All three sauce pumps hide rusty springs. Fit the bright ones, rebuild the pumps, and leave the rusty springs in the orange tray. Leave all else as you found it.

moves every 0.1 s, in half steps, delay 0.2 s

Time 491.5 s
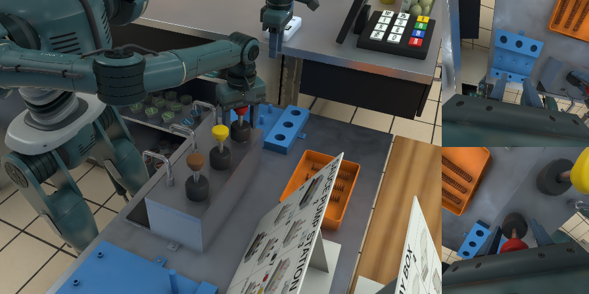C539 R509656454500600499413499451061e456590404 L535631506500600500456500410034e494576569

R500500500500392502500
R500500502500390502500
R500500500500396500500
R500500500500414500500
R500500500500442502482
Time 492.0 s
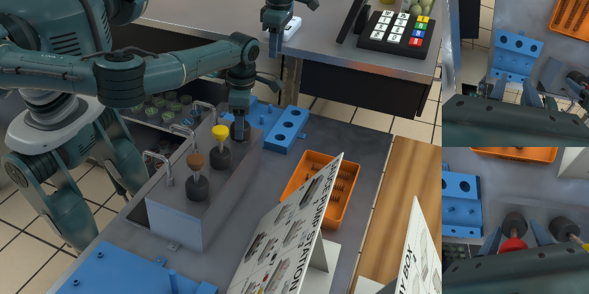C539 R509656454499600500498500400061e456591404 L535631506500600500456500410034e494576569

R500500500500490500500
R500500500500538500500
R500500498500576500500
R500500498498598498500
R500500498498608498500
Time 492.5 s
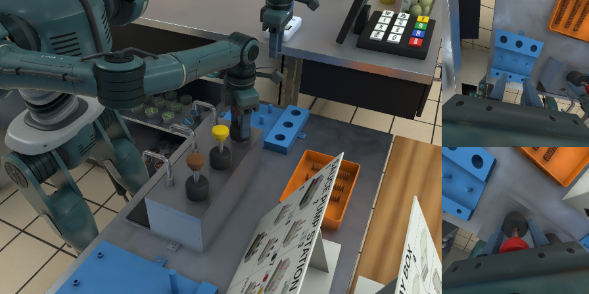C539 R509656455499600500521500402051e456591404 L535631506500600500456500410034e494576569

R500500498498610498500
R501500496498610498500
R501500496498608498500
R501500496498610498500e500488498
R499500496498608498500
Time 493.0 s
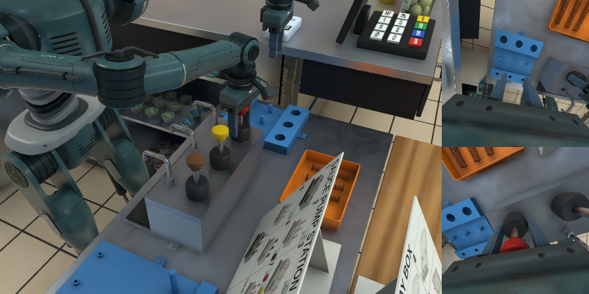C539 R509656455499600500427500431051e456590404 L535631506500600500456500410034e494576569

R499500496498610498500
R499500496498610498500
R499500496498610498500
R497500495498608498500
R497500495498608498500
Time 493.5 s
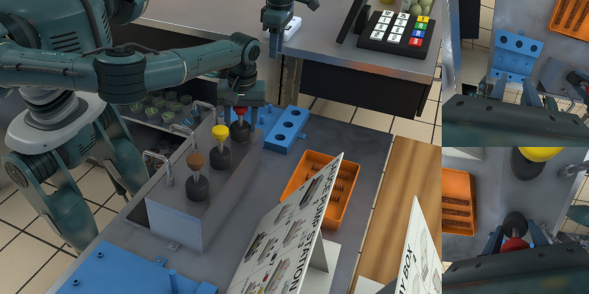C539 R510656455499600500402499518051e456589404 L535631506500600500456500410034e494576569

R497500495496608497500
R497500495496610497500
R497500495496610497500
R497500495496608499500
R496500497496608499500
